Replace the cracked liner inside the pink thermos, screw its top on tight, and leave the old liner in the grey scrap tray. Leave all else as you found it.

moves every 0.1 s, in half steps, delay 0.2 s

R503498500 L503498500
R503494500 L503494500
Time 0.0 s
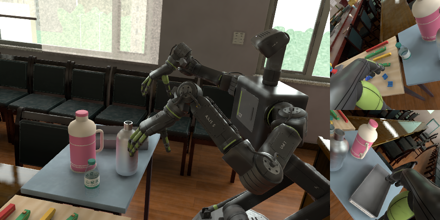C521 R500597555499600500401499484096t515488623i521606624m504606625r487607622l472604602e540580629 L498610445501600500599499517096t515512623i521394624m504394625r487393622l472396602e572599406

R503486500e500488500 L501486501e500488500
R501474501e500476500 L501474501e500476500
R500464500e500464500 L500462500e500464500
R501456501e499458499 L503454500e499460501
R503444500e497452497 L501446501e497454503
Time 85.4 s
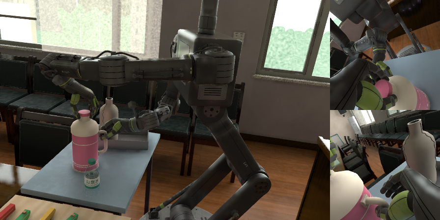C521 R443636517423552462455500590026t515525624i521566625m504566625r487566622l472569609e517621583 L431608500501600502406502467033t521476623i521430625m503426625r487434622l472433610e467550456

L503508494497510500500t488464485i500524492r502506498
Rt500508499 L503510494497518500500
Rt500508499 L502508496497524500500t487464485m503517495r502508497
L500506497497526500500i498513495r502512496
L501506499499520501500i498508497
Rt500501500 Lt497468487i499496502r503516495l501501500
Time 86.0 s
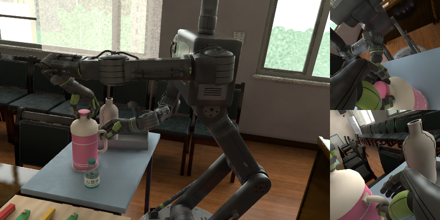C521 R443636517423552462456500590020t515531624i521566625m504566625r487566622l472569609e517621583 L431608499501600501402502478022t513474623i522445621m505428625r486428623l472433610e466550460

L504504499497504500500t498468487i500496502m499513495
Rt501500500
Rt500499500 Li500501500l500501499
L504504496m500514495
Rt500499500 L504504496497510500500t498468487
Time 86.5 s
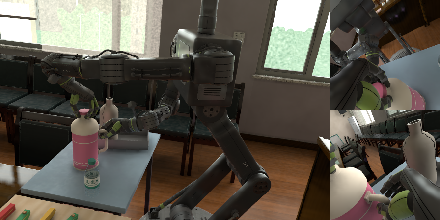C521 R443636517423552462456500590020t515531624i521566625m504566625r487566622l472569609e517621583 L431609500501600501401501484022t512473622i521444622m505429625r486427622l472433610e466550461

Rt500499500 L502504496497524500500i500500499
Rt500499500 L502502496497532500500t499469488r504516494
L502502496497534500500
L500502497499526501500t498469487i500513496m499515496r503515495l502502500
Rt500499500 L501500499499512501500t496474490i500511497m499512497r501512496
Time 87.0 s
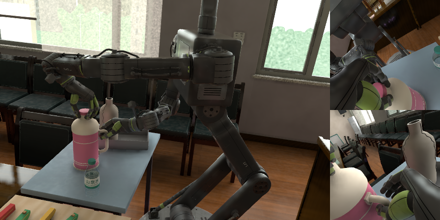C521 R443636517423552462456500590022t515528624i521566625m504566625r487566622l472569609e517621583 L431609499502600501400502501014t514468622i521445621m506433624r487428622l471433609e466550466

Lt507480490i499512496m499508499r499501501
Lt507491497i499507498r499497502
Lt507498501i499502501m500505500r499497503
Lt506494498i500504499m500507499
Lt504511507i501494504m500501502r499502501l500504500
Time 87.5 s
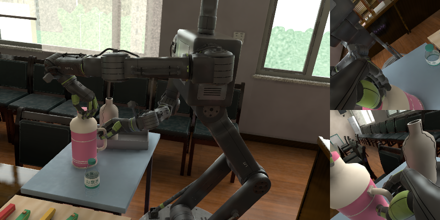C521 R443636517423552462455500590023t515528624i521566625m504566625r487566622l472569609e517621583 L430609499501600500401501510000t511449616i520453620m504441623r488437620l473435609e466550467

Lt504510507i501495504m500502502r500504501
Lm500503501
Lt504505504i500501502m500505500r500505500l500504500
Lt502499501m500506500r500506500
L504498496t502488496i499508497m500504498r500509500l500507500
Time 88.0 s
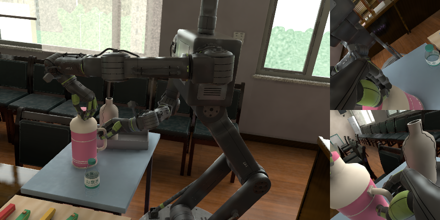C521 R443636517423552462455500590023t515528624i521566625m504566625r487566622l472569609e517621583 L430609499501600500400501510000t514459624i521447626m504445626r488440622l473439609e466550467

L506498494t504471487i498517493m501508496r500505498l500501500
Lt505467482i498519491m501508495r501506497l500501500
Lt504477489i499515493m500505497r501504498l500501500
Lt503488494i500510496m500503499r500501500l500501500
L504498499t502491495i499507497m500502499r500499500l500499500
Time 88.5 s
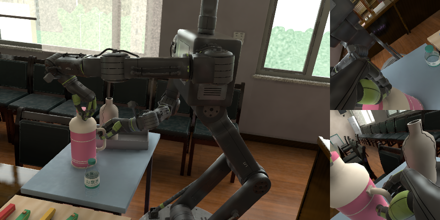C521 R443636517424552462455500590023t515528624i521566625m504566625r487566622l472569609e517621583 L431609499501600500401501510000t513453623i520448626m504449625r488447621l472443609e466550466

L506498494t501503499i498497500m500498500r499496500l500496500
Rt500489500i500511500m500511500r500511500l500511500 L509494492t501513502i501490502m500493501r500493501l500494500
L512488489t501516503i500485503m500492501r500493501l500495500
L510476488t501515503i500489502
L507462493i499495500m500497500
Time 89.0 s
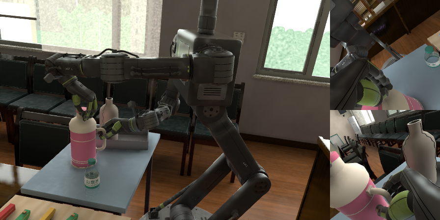C521 R443636517424552462455500590033t515523624i521571625m504571625r487572622l472574610e517621583 L432609497501600500401501510000t513457622i523446626m504444625r488443621l472439609e466549462

R504496502 L504446496500496500500t500511500i499491499m500490500r500490500l500491500
R510490504 L503436500500486500500t501521500i499480499m500485499r500483500l501483501e497464489
R521482508 L503432500500472500500t501522500i499478499m500480500r500478500l500479501e500458483
R531474512 L501434499500458500500m500484500l500485500
R538466516 L503442497500448500500t501507500i499494499r500491500l500492499
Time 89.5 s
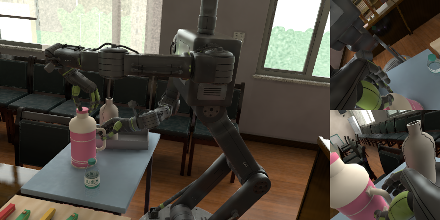C521 R444634518423552462455500590045t515517624i521577625m504577625r487577622l472579609e518621584 L433596496501600500400501503038t514480624i522426626m504429625r488428622l472425610e466541457

R543458519e538500514 L503456497500444500500
R543460519e548500510 L501472499500450500500
R539466518 L503486500501464499500
R529472513 L503494500501478499500
R520482509 L503498500500490500500
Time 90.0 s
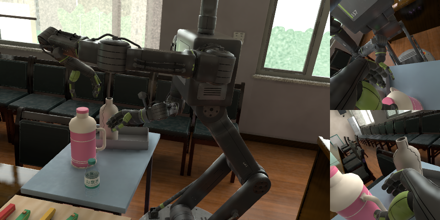C521 R455625523424552462455500589045t515517624i521577625m504577625r487577622l472579609e527621588 L433584496501600500409501458061t515491624i521416625m504416626r488416622l472414609e468538447

R510490504
hold
hold
R503498500
hold
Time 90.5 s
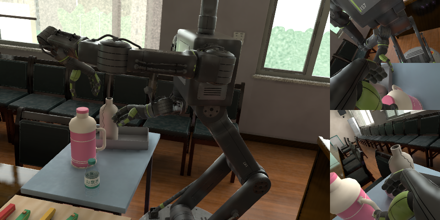C521 R458622525424552462455500590045t515517624i521577625m504577625r487577622l472579609e529621589 L433584496501600500412501452061t515491624i521416625m504416626r488415622l472413609e468538445

hold
hold
hold
hold
hold
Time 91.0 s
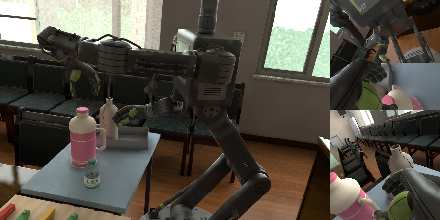C521 R458622525424552462455500590045t515517624i521577625m504577625r487577622l472579609e529621589 L433584496501600500412501452061t515491624i521416625m504416626r488415622l472413609e468538445

hold
hold
hold
hold
hold
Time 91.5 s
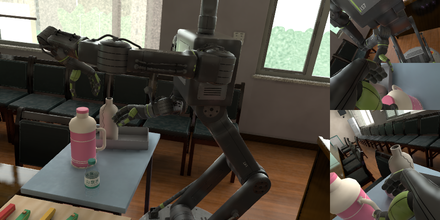C521 R458622525424552462455500590045t515517624i521577625m504577625r487577622l472579609e529621589 L433584496501600500412501452061t515491624i521416625m504416626r488415622l472413609e468538445

done
